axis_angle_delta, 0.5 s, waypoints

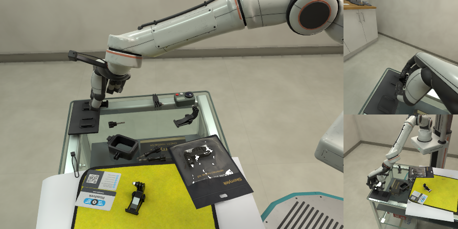R 766 482 921, 19 32 -93, 77 -64 -7, 9, tips 25 45 155, 25 85 157, 9 64 89, -14 60 80, -31 60 72. Camera 60 905 1565, 50 -56 -66, -74 -67 0

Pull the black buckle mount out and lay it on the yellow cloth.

position: -1.2 -1.4 0.5; rotation: -0.36 0.87 -0.32 0.2; gripper: 0.0; thumb: 0.1 1.7 -0.8; index: 0.3 -1.7 -0.9; middle: 0.0 0.0 0.0; ring: 0.0 0.0 0.0; little: 0.1 0.0 0.0
